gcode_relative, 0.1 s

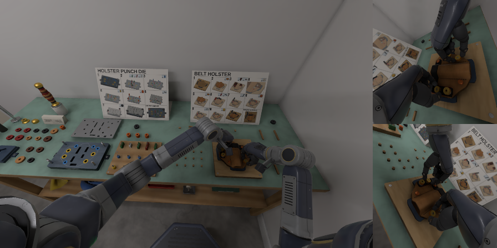R 431 -258 46, 0 0 -100, 88 47 0, 6, tips 15 32 124, 15 63 125, 6 43 74, -10 40 66, -22 39 60. L 489 -156 49, 0 0 -100, -56 83 0, 8, tips 15 -31 124, 15 -65 126, 6 -43 74, -10 -40 66, -21 -39 60. Base. Head 3 48. Camera 112 3 640, 67 4 -74, 5 -100 0

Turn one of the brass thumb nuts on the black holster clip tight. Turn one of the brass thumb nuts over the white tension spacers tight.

T1 G91 G1 X0.0 Y0.0 Z0.0 A0.0 B0.0 C0.0 S0.0
T1 M100 (thumb) 1.0 8.5 -4.1
T1 M100 (index) 2.0 -8.1 -4.2
T1 M100 (middle) 0.0 0.0 -1.0
T1 M100 (ring) 0.0 0.0 -1.0
T2 G91 G1 X0.0 Y0.0 Z0.0 A0.0 B0.0 C0.0 S0.0
T2 M100 (thumb) 1.0 -8.6 -3.1
T2 M100 (index) 1.0 8.9 -3.1
T2 M100 (middle) 0.0 0.0 -1.0
